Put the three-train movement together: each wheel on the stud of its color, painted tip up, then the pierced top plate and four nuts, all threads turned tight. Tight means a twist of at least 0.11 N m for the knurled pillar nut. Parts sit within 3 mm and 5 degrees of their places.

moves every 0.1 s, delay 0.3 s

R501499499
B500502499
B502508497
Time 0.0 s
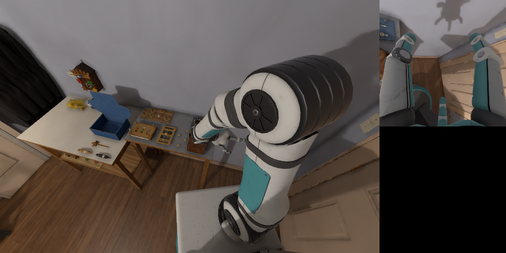C552 R552659359567562541544511411158t500410647i585472647m553573647r447573647l415472647e532534286

B504515494
R499500500 B506523491
B507531488
B509538486
B510544483
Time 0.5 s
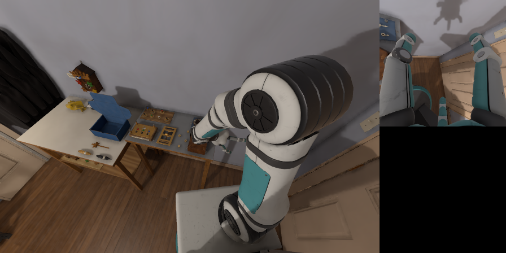C552 R551659359567562541545511411158t500410647i585472647m553573647r447573647l415472647e532534286

B512549481
B513554478
B514559477
B515563475
B517566474
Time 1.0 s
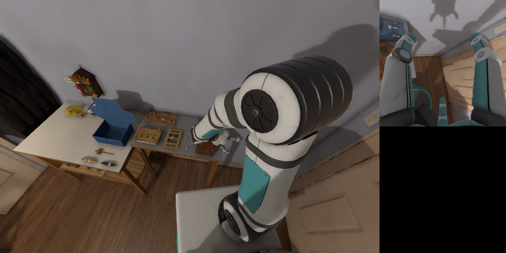C552 R551659360567562541545511411158t500410647i585472647m553573647r447573647l415472647e534534286

B517568473
B517570473
B517570473
B517569473
B517568473
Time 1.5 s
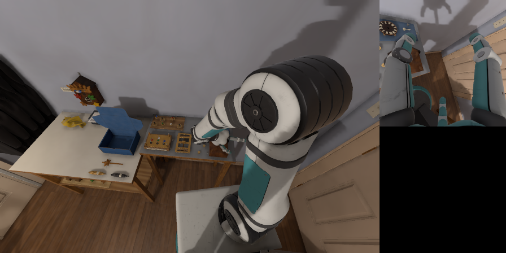C552 R552659359567561541545511411158t500410647i585472647m553573647r447573647l415472647e535534285

B517566474
B516563475
B514559477
B513554479
B512549481
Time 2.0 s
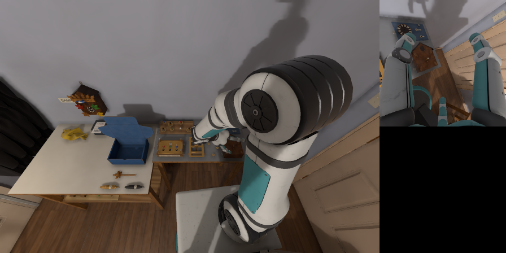C552 R552659359567561541545511411158t500410647i585472647m553573647r447573647l415472647e536534286

B511543483
B509537485
B507531488
B505523491
B503515494
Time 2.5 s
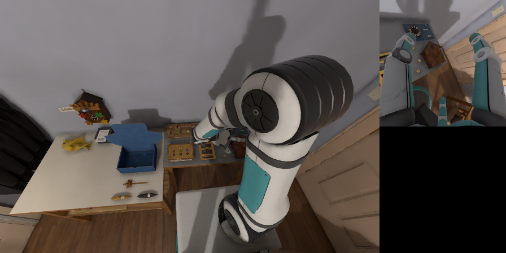C552 R552659359567561541544511411158t500410647i585472647m553573647r447573647l415472647e535534286

B502508497
hold
hold
hold
hold
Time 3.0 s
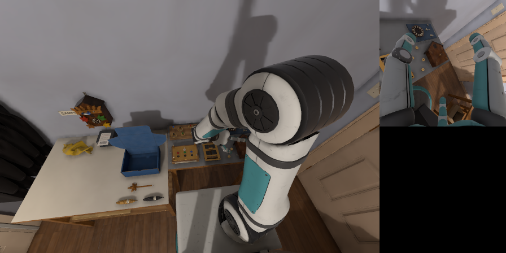C552 R552659359567561541544511411158t500410647i585472647m553573647r447573647l415472647e533534286

R499500500501501501500
R495503506505503505500t500504500i496501500m498497500r502497500l504501500
R489506513510506509500t500507500i493502500m496494500r504494500l507502500
R480511521517511516500t500510500i491503500m494492500r506492500l509503500
R472515527522516522500t500510500i490503500m494492500r506492500l510503500
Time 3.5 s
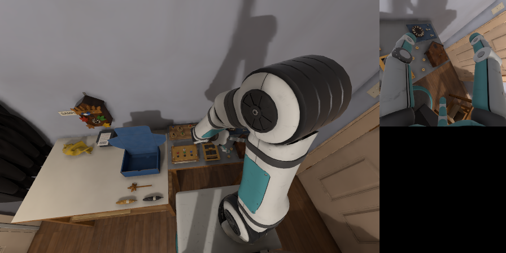C552 R551660360567562541543513411158t500410647i585472647m553573647r447573647l415472647e532534286

R467518529523518525500t500509500i490503500m494491500r506491500l510503500
R465519529522519527500t500506500i490504500m494491500r506491500l510504500
R464520528521520528500t500505500i490504500m494491500r506491500l510504500
R464520526520520529500t500505500i490504500m493491500r507491500l510504500
R463520524519521530500t500507500i490503500m493491500r507491500l510503500
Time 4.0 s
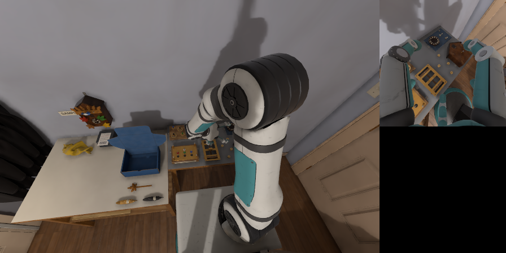C552 R537668373556568548508553416134t500425647i571477647m544560647r456560647l429477647e527537295

R463521523517522530500t500507500i489503500m493491500r507491500l511503500
R462522521515523530500t500508500i489503500m493491500r507491500l511503500
R462522519513523530500t500508500i490503500m497496500r503496500l510503500
R464521516511522529500t500509500i496501500m497496500r503496500l504501500
R468520513508521527500t500509500i497501500m498497500r502497500l503501500
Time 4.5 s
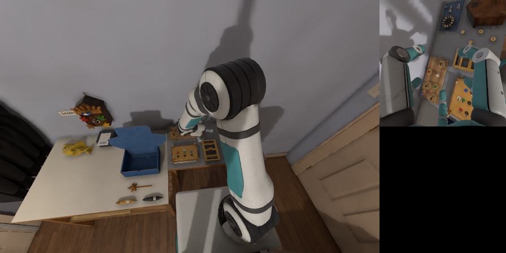C552 R516679387538575554446565447106t500434647i556482647m534547647r466547647l444482647e519544306

R475516509506517522500t500509500
R482511506504512516500t500505499i489504498m494491498r506491498l511504498
R489505503502507510500t500501500i499501500m499499500r501499500l501501500
R496502501501503505500t500503500i498501500m499498500r501498500l502501500
R499500500501501502500t500501500i504498500m502503500r498503500l496499500
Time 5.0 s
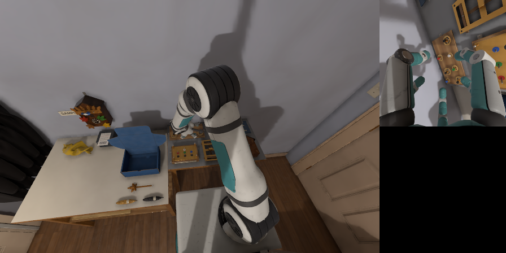C552 R498690395522580556408536484088t500447647i549484647m530542647r470542647l451484647e512552314

hold
R501499499500500500500i502499500m501502500r499502500l498499500
hold
hold
hold
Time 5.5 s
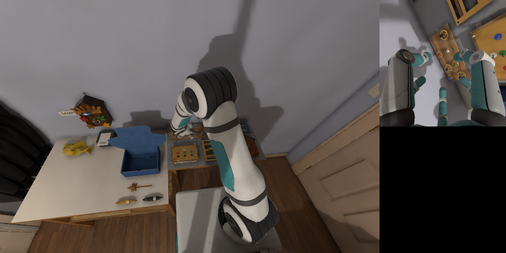C552 R495692396519581556405530489084t500450647i547484646m529540646r471540646l453485646e511554316

hold
R502498499
R503498498
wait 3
R496504502497501502500t500503500i497501500m498497500r502497500l503501500
R491509506494503504500t500507500i494502500m496495500r504495500l506502500
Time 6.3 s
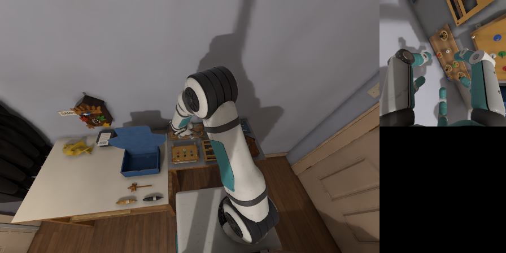C552 R496692396519581556405530489085t500449647i548484647m529541647r470541647l452485647e511554315

R488511508492503505500t500510500i491503500m494492500r506492500l509503500
R487512507492503505500t500511500i489504500m494491500r506491500l511503500
R488512507492503505500t500511500i489504500m493490500r507490500l511504500
R488512507492504505500t500511500i489504500m493490500r507490500l511504500
R486514509490505506500t500511500i489504500m493490500r507490500l511504500
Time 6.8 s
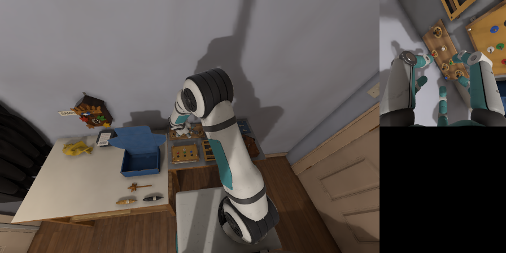C552 R491696398517586547403524490071t500457647i541486647m525535647r475535647l459487647e510557318

R483517510489505506500t500511500i488504500m493490500r507490500l512504500
R480521512488505507500t500502499i497501499m498498499r502498499l503501499
R477525514485506508500t500509496i487504494m492489494r508489494l513504494
R476528515484507508500t500502500i498501500m499498500r501498500l502501500
R477528513485507507500t500502501i498501501m499498501r501498501l502501501
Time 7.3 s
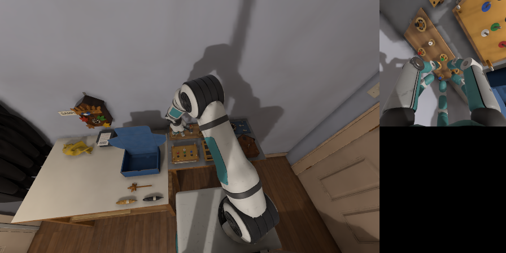C552 R482705403511595530401513496037t500474647i525492647m516521647r484521647l475492647e508565326

R480525510487506506500t500501502i500500503m500500503r500500503l500500503
R487519506491504504500t500505498i492502497m495494497r505494497l508502497
R493513503495502503500t500500501i500499500m500500501r500500501l500499500
R498507501t500500501i501500500m501501500r499501500l499499500
R500503500i503499502m502502502r498502502l497499502
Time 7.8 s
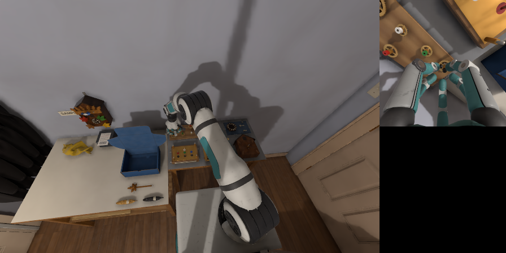C552 R470720409502600503400502506028t500478646i521493647m513518647r487518647l479494647e505588338

R501501500
hold
hold
hold
hold
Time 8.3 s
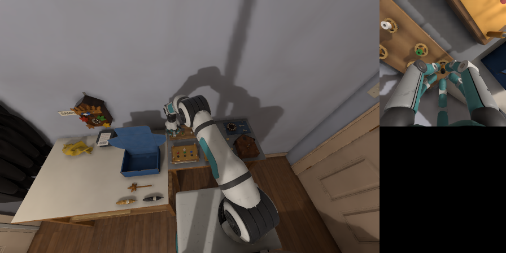C552 R469723410500600500400500507027t500479647i520493647m513517647r487517647l480493647e504594340

R500505500t500503500i497501500m498498500r502498500l503501500
R499512500t500506500i494502500m496495500r504495500l506502500
R499512500t500506500i495502500l505502500
R500507500t500506500i494502500m496495500r504495500l505502500
Rt500506499i494502499m496495499r504495499l506502499
Rt500503498i496501498m497496498r503496498l504501498
Rt500508496i490503494m494491494r507491494l511503494
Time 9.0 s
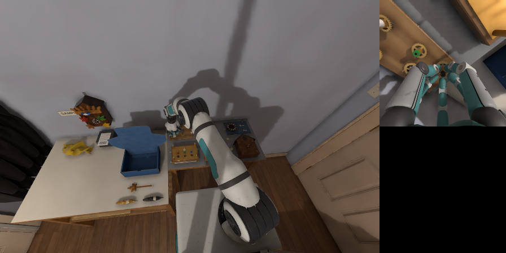C552 R468727410500600500400500507018t500483647i516495647m510514647r490514647l484495647e503598341

Rt500511494i485505491m490487490r510487490l515505491
R501498499t500514492i482506488m489484488r512484488l517506489
R502495499i482506488m488484488r512484487l517506489
R501488499
R501481499l517504489
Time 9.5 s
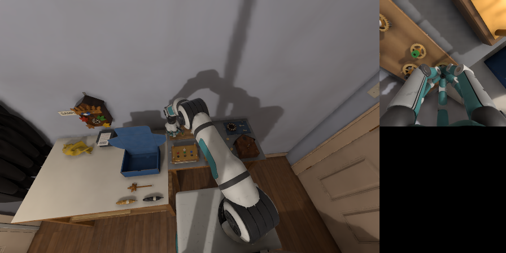C552 R468728411500600500400500507007t500489646i511496646m507509646r493509646l490496645e503599341

R502472496500501500500t500508495i490505493m492490492r508489492l511502493
R503464492i490506494l511502494
R505457482500502500500m493490493
R508454472500504500500r509490492
R510458462499505500500t500510494i488506492m492488491r509489491l513504492
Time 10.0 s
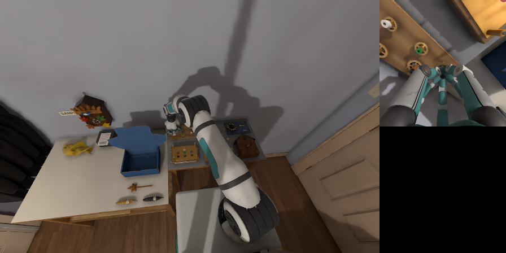C552 R468721410500600500400500507006t500489646i510496645m506509646r493509646l490497645e504592339

R511467454499505500500t500511494i486506491m491487490r511487490l515504491
R512477448499506500500t500512493i484507489m490485489r511485489l516505490
R513487445500507500500t500513492i483507488m489485488r512485488l517505489
R514500445500507500500
R513512448499506500500i484507489l516504489
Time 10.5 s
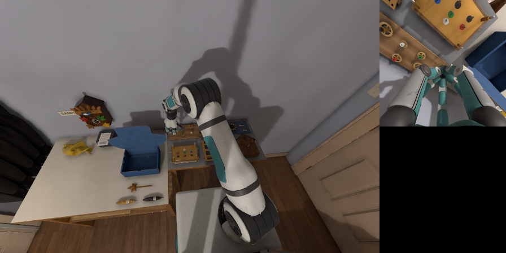C552 R472700394500600500401500514007t500489646i511496646m506509646r493509646l490497645e508568328

R511524459499505500500
R508531471499504500500t500510494i487507491m491487490r510488490l514503491
R505529484t500508496i490506494m493490493r509490493l511502494
R503523493i490506493r509490492
R502514497t500509495
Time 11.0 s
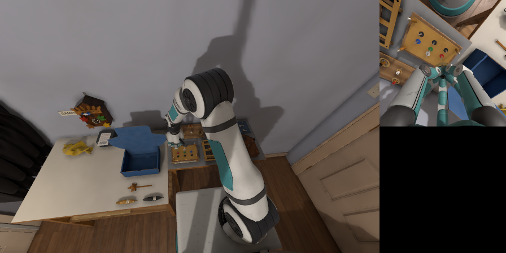C552 R478702368500600501403499525006t500489646i510496645m506509646r493509646l490497645e509556318

R501506498t500509495
hold
Rt500508495i490505494m493491493r508491493l510502494
Ri491505494
hold
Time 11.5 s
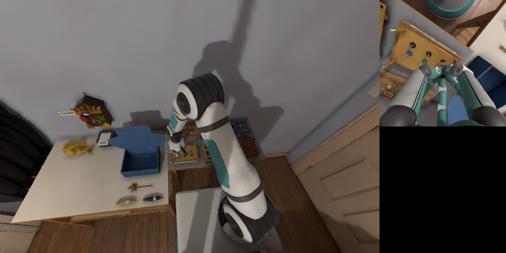C552 R479713363500600500404500527007t500489646i511496646m507509646r493509646l490496646e506561321

hold
R501500500i489506494m493489493r509490492l511502494
R501501500t500509495i489506493l511503493
R501502500
R501503500m492489492r509489492
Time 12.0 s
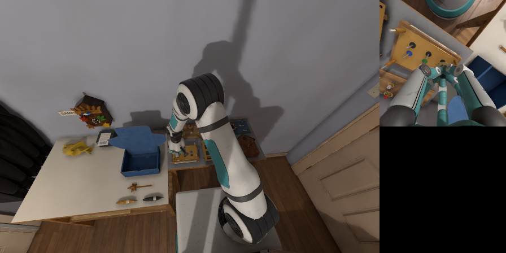C552 R479713363500600500404500527007t500489646i511496646m507509646r493509646l490496645e506561321

R501504499l511502494
R501504499
R501504499
R501504499
R501504499
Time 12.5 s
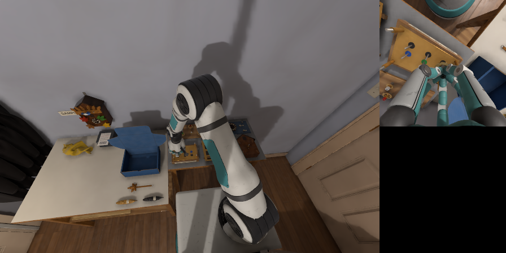C552 R479715364500600500404500527007t500489646i511496646m507509646r493509646l490497645e506563322

R501504499
R502504499t500508496m493490493r508490492l510502494
R502504499
R501504499
R501504499i490505493
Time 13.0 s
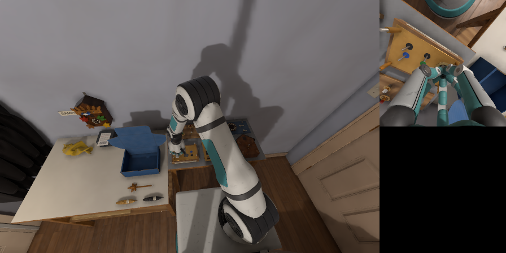C552 R479718364500600500404500527007t500489646i511496646m507509646r493509646l490497645e505565323

R501504499i490505494r508491493
R501504499i491505494l509502495
R501504499t500507496m494491494
R501505499
R501505500
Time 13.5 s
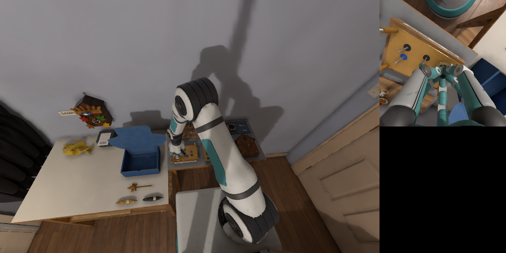C552 R479721364500600500404500527007t500489646i511496646m507509646r493509646l490497645e504567325

R501504500
R501499499
Rt500509495i489506493m492489492r508490492l510502494
hold
hold
hold
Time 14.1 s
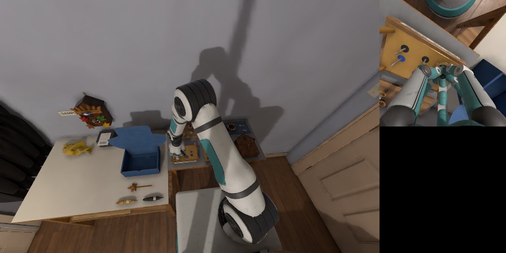C552 R479723364500600500404500527007t500489646i511496646m507509646r493509646l490497645e503568326

hold
Rt500508495i490505494m493490493r508490493
Rt500504498i495502497m497495497r504495497l505501497
Rt500499500i500501500m500499500r501500500l500500501
Ri501500500m500501500r500501500l499500500
Rt500499500m500501500
Ri501500499m500501499r499501499l499500499
Rt500499499m501501499l499499499
Ri501500499
Rt500499500i501500500
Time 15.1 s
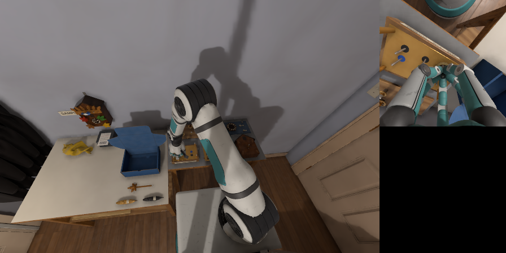C552 R479723363500600500404500527011t500487646i513496646m508511647r492511647l488496646e503568326

hold
Rt500499501l500500501
Ri500500501m500501501r499501501l499500501
Rt500499500i501500501m501501501
Rt500499500i501499501l499500501
R502494500t500495500i504498500m503503500r497503500l495499500
R502486500t500494500i506498500m503504500r496505500l494498500
R501479509m503504500
R501476522500501499500
R502481537
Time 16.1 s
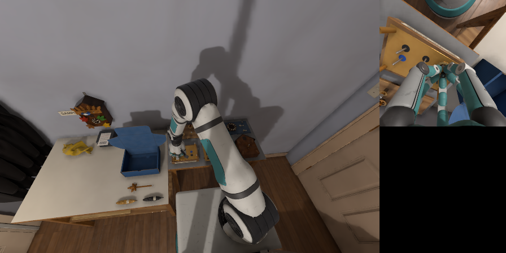C552 R479722364500600500404500527018t500483646i516495646m510514646r490513646l485495646e504568325

R502489546500500500500
R502496550
R502500551
R502503551
R502505551
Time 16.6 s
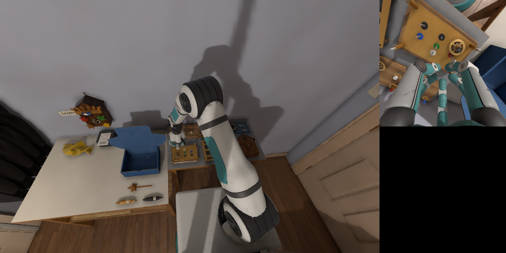C552 R479713381500600500404500528026t500479646i520494646m512517647r487517646l481494646e508567327

R502508550
R502510549
R502510544
R502510537
R501510528
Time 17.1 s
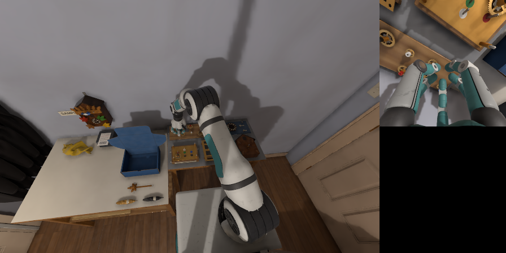C552 R480716409500600499404501528026t500479646i520494646m512517647r487517646l480494646e510583338

R501510519
R501507511
R501504505
hold
hold
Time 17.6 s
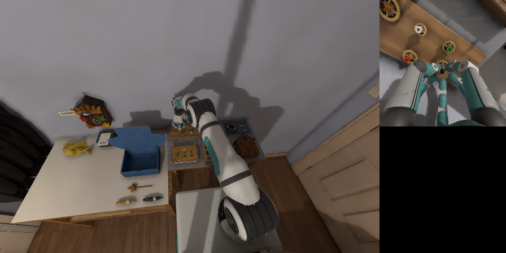C552 R480722425500600500404500528026t500479646i520494646m512517647r487517646l480494646e511602345

hold
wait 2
R500506499t500502500i499500500m499498500r501499500l501500500
R500512499t500505500i495501500m497496500r503496500l504502500
R500512499t500508500i492502500m496495500r505493500l508503500
R500506499t500505500i491503500r503496500l504501500
